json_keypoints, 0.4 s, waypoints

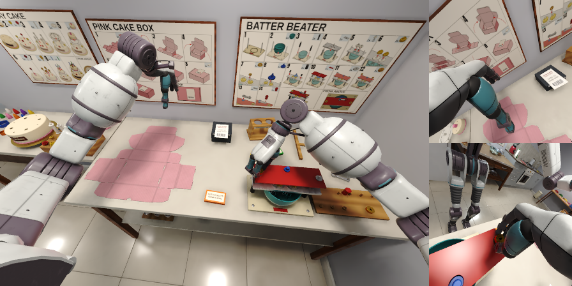R 500 -124 195, 1 -1 -100, -63 78 -1, 19, tips 21 37 153, 33 79 154, 9 76 154. L 744 287 347, 0 0 -100, -100 0 0, 119, tips 21 13 152, 30 -130 154, 6 -130 154. Base. Camera 108 10 748, 68 8 -73, 12 -99 0
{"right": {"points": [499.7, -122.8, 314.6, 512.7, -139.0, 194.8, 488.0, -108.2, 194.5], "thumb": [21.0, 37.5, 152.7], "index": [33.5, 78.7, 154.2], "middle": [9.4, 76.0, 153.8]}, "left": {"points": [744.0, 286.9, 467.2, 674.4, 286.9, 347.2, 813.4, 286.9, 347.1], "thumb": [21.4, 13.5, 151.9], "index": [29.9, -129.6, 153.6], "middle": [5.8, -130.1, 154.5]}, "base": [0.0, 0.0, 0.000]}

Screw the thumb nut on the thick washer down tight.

{"right": {"points": [498.8, -122.9, 314.8, 497.6, -136.1, 194.9, 500.2, -111.5, 194.7], "thumb": [23.4, 52.9, 149.2], "index": [32.7, 71.3, 152.3], "middle": [8.6, 71.0, 152.0]}, "left": {"points": [742.8, 286.7, 467.9, 673.3, 286.7, 347.9, 812.3, 286.7, 347.9]}, "base": [0.0, 0.1, 0.000]}
